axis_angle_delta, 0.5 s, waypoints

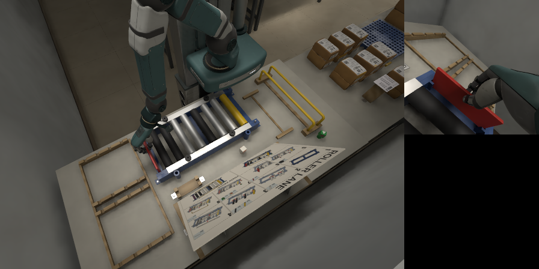R 173 -432 116, 9 -3 -100, 9 -99 4, 2, tips 16 37 124, 21 55 125, 3 54 125. Base. Camera 579 -373 902, -39 20 -90, 51 86 -3

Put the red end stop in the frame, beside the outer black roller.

position: -0.3 0.0 -1.8; rotation: 0.27 0.73 -0.63 0.2; gripper: 0.0; thumb: 0.1 2.0 -0.8; index: -0.1 -1.0 -0.4; middle: 0.1 -0.6 -0.3
base: 0.0 0.0 0.0
